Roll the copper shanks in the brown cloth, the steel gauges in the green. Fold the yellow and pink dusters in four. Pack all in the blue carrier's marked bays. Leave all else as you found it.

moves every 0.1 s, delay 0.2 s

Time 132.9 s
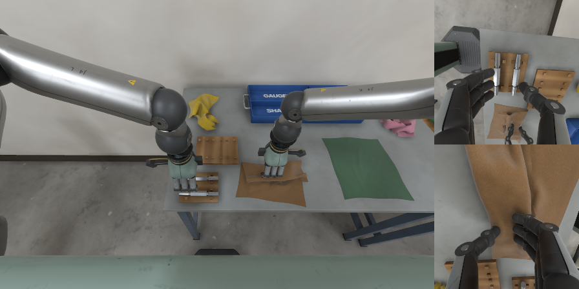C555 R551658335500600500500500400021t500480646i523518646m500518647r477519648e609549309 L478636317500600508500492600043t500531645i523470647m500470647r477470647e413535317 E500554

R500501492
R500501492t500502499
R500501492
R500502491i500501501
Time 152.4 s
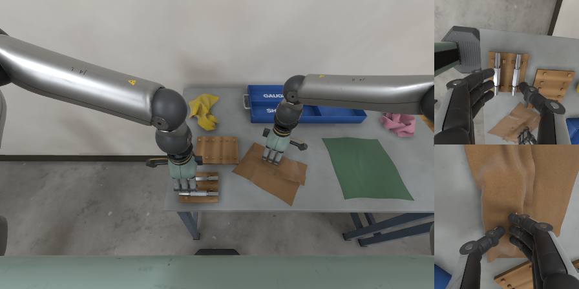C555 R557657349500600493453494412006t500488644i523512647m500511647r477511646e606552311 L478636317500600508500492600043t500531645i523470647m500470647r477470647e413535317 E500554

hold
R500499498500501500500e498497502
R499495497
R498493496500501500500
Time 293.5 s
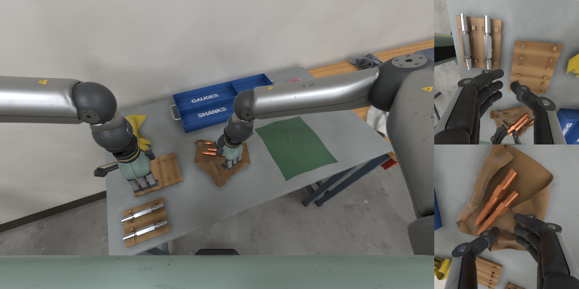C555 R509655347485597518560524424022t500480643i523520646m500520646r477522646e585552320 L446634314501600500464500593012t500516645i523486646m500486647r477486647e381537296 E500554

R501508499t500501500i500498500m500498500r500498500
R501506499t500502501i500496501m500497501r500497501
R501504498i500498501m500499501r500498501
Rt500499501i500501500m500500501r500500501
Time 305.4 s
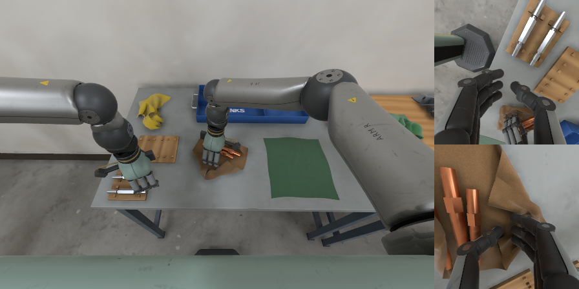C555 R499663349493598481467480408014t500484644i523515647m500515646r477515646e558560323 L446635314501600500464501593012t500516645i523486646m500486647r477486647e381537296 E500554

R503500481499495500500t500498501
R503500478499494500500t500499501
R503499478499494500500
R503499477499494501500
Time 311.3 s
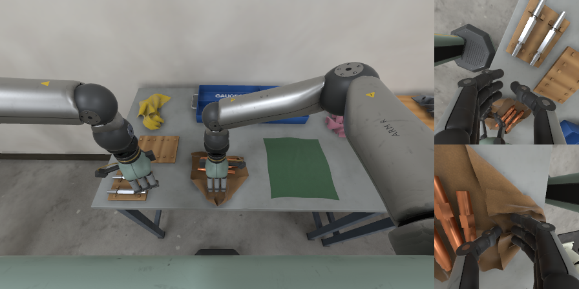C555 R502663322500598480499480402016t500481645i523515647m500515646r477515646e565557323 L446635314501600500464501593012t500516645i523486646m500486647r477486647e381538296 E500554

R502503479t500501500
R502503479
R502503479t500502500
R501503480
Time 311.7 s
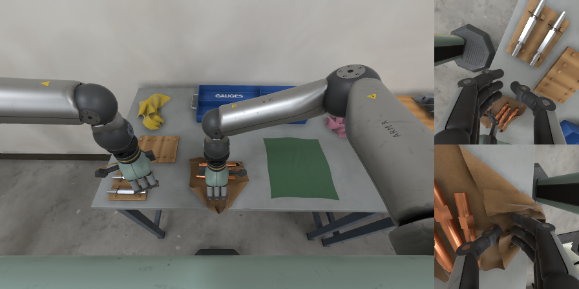C555 R502663314500598480499480402016t500481645i523515647m500515646r477515646e566558323 L446635314501600500464501593012t500516645i523486646m500486647r477486647e381538296 E500554

R501503481t500502500
R502503482t500502500
R502503484
R502502486
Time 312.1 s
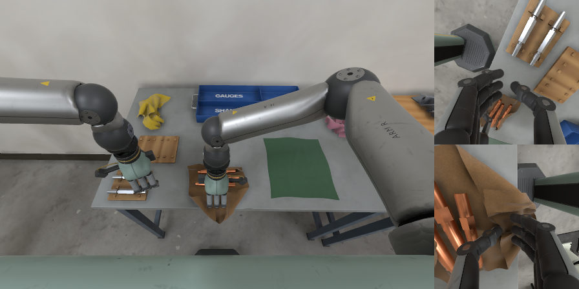C555 R502663308500598480499480402015t500483645i523515647m500515646r477515646e567559323 L446635314501600500464501593012t500516645i523486646m500486647r477486647e381538296 E500554

R501502489
R501502492
R501502494
hold
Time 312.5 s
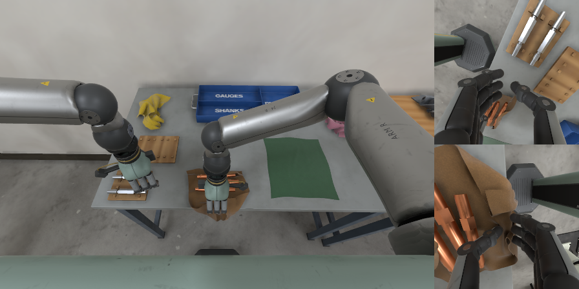C555 R502663303500598480499480402014t500484645i523515647m500515646r477515646e567560322 L446635314501600500464501593012t500516645i523486646m500486647r477486647e381538296 E500554

hold
hold
R502503494
R502503491
R502503488
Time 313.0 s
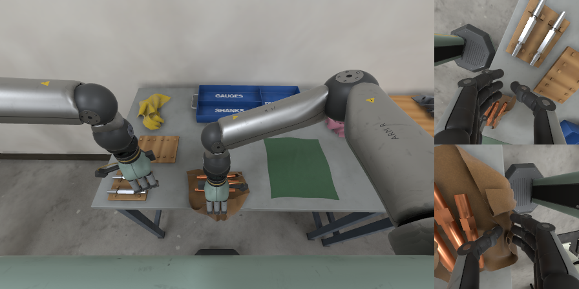C555 R502663303500598480499480402014t500484645i523515647m500515646r477515646e567561322 L446635314501600500464501593012t500516645i523486646m500486647r477486647e381538296 E500554

R502502488498499500500
R502499491
R502495494499500500500t500499500
R502488497
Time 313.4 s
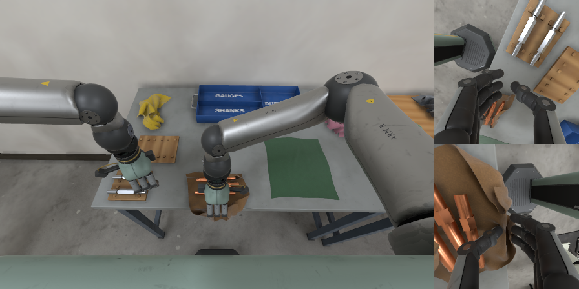C555 R502663300500598479500479402014t500484645i523515647m500515646r477515646e567561322 L446635314501600500464500593012t500516645i523486646m500486647r477486647e381538296 E500554

R502484498e503488501
R502486498e502488501
R502490500
R504494500
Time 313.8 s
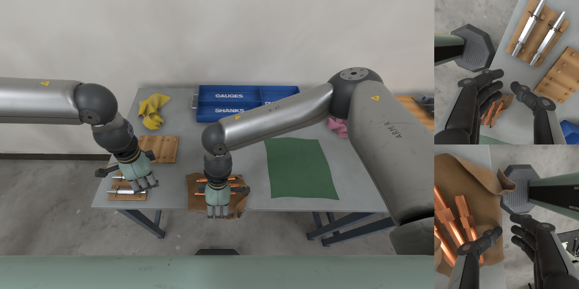C555 R502659299500598479500479402014t500483645i523515647m500515646r477515646e568558323 L446635314501600500464501593012t500516645i523486646m500486647r477486647e381538296 E500554

R507497501
R511499501
R515499501
R517499502
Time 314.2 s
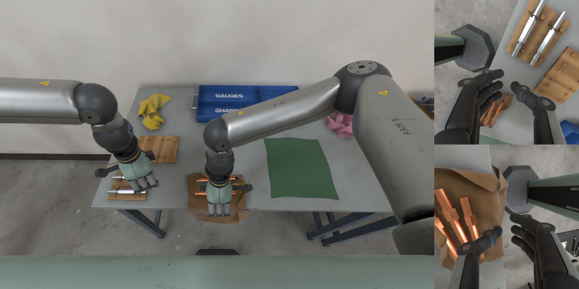C555 R504656299500598478500478402014t500483645i523515647m500515646r477515646e570556323 L446635314501600500464501593012t500516645i523486646m500486647r477486647e381538296 E500554

R518499503
R518499503
R517499502
R516500502
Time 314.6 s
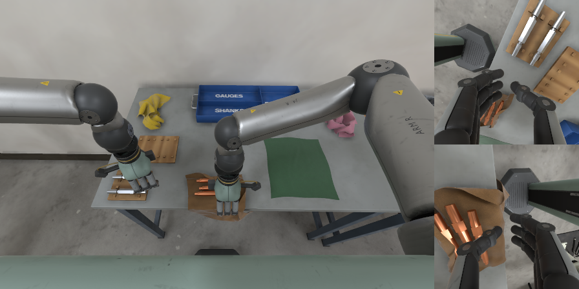C555 R511656300500598479500479402014t500483645i523515647m500515646r477515646e577555322 L446635314501600500464500593012t500516645i523486646m500486647r477486647e381538296 E500554

R514500502
R510499501
R507499500
hold
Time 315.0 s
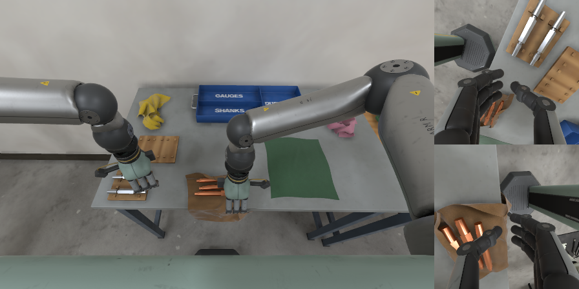C555 R517656302500598478500478402014t500483645i523515647m500515646r477515646e583554320 L446635314501600500464501593012t500516645i523486646m500486647r477486647e381538296 E500554

hold
hold
hold
hold
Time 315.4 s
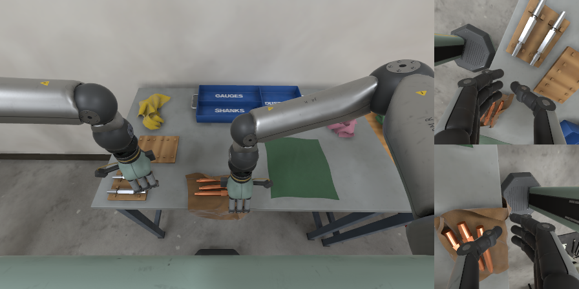C555 R519656302500598478500478402014t500483645i523515647m500515646r477515646e584554320 L446635314501600500464501593012t500516645i523486646m500486647r477486647e381538296 E500554

R500500500
hold
hold
hold
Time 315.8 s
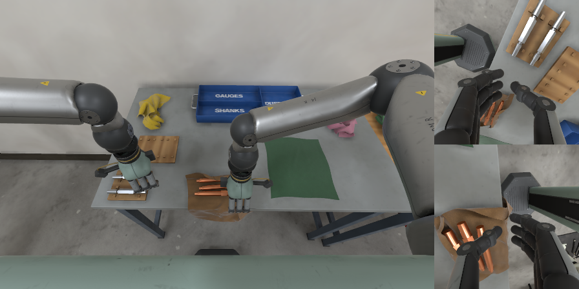C555 R519656302500598479500479402014t500483645i523515647m500515646r477515646e584554320 L446635314501600500464500593012t500516645i523486646m500486647r477486647e381538296 E500554

hold
hold
hold
R500506496
R499512493
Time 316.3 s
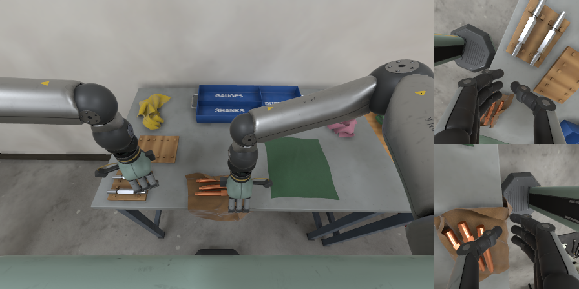C555 R519656302500598479500479402014t500483645i523515647m500515646r477515646e584554320 L446635314501600500464500593012t500516645i523486646m500486647r477486647e381538296 E500554

R499514492
R500513493501501500500
R505508495
R512503496
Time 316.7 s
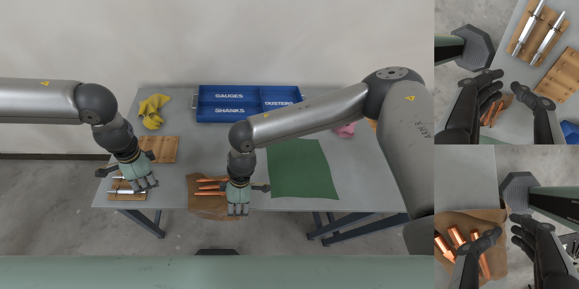C555 R518661300500598479500479402014t500483645i523515647m500515646r477515646e583557320 L446635314501600500464501593012t500516645i523486646m500486647r477486647e381538296 E500554

R518500497
R521499497
R522499498
R520499498
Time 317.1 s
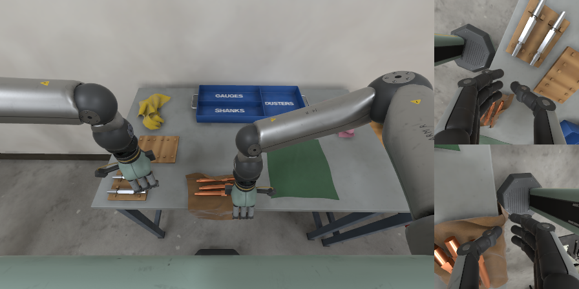C555 R523663299500598479499479402014t500483645i523515647m500515646r477515646e587559319 L446635314501600500464501593012t500516645i523486646m500486647r477486647e381538296 E500554

R519499499
R519498499
R516497499
R512495499
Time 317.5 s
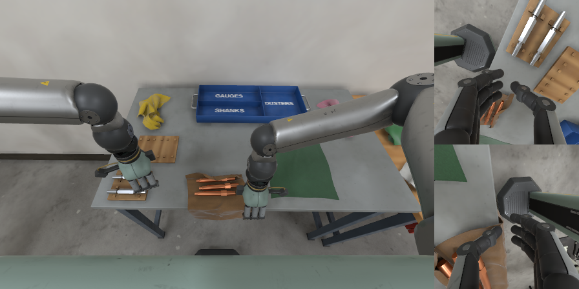C555 R532662298500598479499479402014t500483645i523515647m500515646r477515646e595558316 L446635314501600500464501593012t500516645i523486646m500486647r477486647e381538296 E500554

R509491501
R508487504
R506483506
R505480507
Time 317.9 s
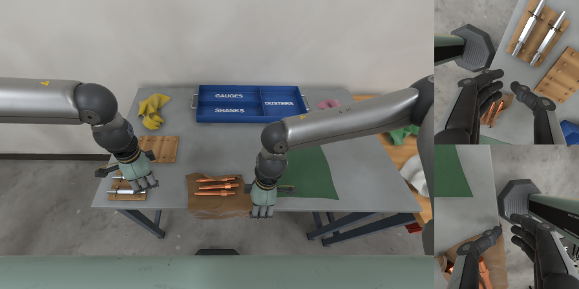C555 R537659299500598480499479402014t500483645i523515647m500515646r477515646e601556313 L446635314501600500464500593012t500516645i523486646m500486647r477486647e381538296 E500554

R504479508
R504480508
R503485505
R502490503
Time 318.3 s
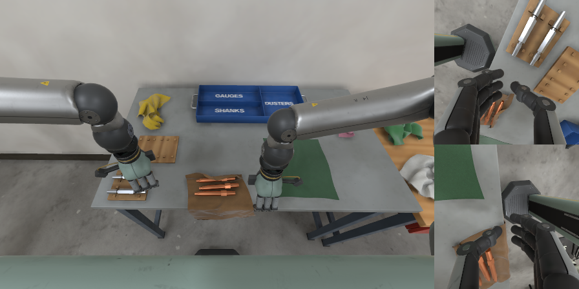C555 R539651303500598479499479402014t500483645i523515647m500515646r477515646e604550312 L446635314501600500464500593012t500516645i523486646m500486647r477486647e381538296 E500554

R501495501
hold
hold
hold
